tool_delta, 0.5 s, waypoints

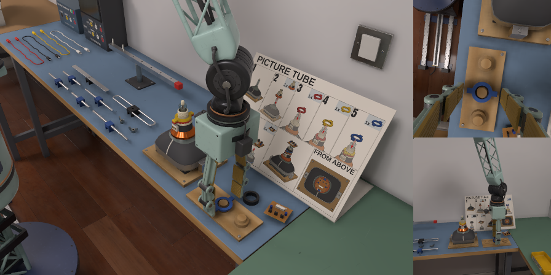R 49 664 651, 0 100 0, 75 0 66, 82. Base. Camera 710, 1 60 80, 100 -1 0

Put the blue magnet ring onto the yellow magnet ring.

R500500504500500500481 B501500500
